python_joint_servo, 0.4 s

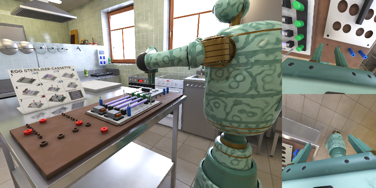R joints 140 68 -126 109 -109 109 -136, 426 -376 212, -1 0 -100, -69 -72 0, 110. L joints 88 17 -75 79 124 -126 -66, 536 79 136, 0 1 -100, 18 -98 0, 35. Torso joints 339. Base. Camera -158 823 323, 71 -65 -26, -68 -73 -3
right.servo_j([2.437, 1.184, -2.202, 1.895, -1.905, 1.899, -2.365])
right.gripper.move(0.110)
left.servo_j([1.541, 0.305, -1.302, 1.381, 2.156, -2.200, -1.150])
left.gripper.move(0.035)
torso.move(0.339)
base.move(0.000, 0.000, 0.000)

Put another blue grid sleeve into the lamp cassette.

left.servo_j([1.538, 0.019, -1.340, 1.189, 2.072, -2.131, -1.096])
